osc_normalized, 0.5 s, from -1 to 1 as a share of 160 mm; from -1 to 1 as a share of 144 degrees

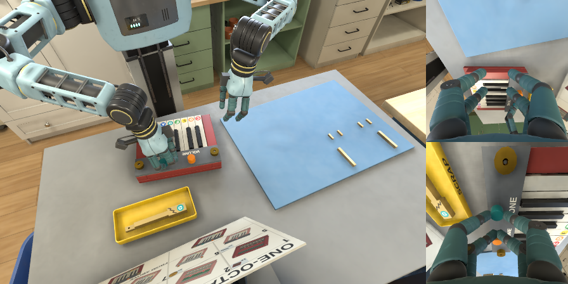R 518 -119 76, 5 19 -98, -96 28 0, 15, tips 19 -15 131, 19 16 131, -19 5 129, -19 -5 129. L 490 93 139, -5 -20 -98, 96 -27 0, 34, tips 18 25 131, 19 -25 131, -19 -25 131, -19 25 131. Base. Camera 922 -153 630, -57 24 -79, 45 89 -5

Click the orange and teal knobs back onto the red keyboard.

[-0.003, 0.001, -0.098, 0.000, 0.000, 0.000, 0.99, 0.000, 0.000, 0.000, 0.000, 0.000, 0.000, 0.000, 0.000, 0.000, 0.000, 0.000, 0.000, -0.003, 0.001, 0.002, 0.000, 0.000, 0.000, 0.38, 0.000, 0.000, 0.000, 0.000, 0.000, 0.000, 0.000, 0.000, 0.000, 0.000, 0.000, 0.000, 0.000, 0.000, 0.000]
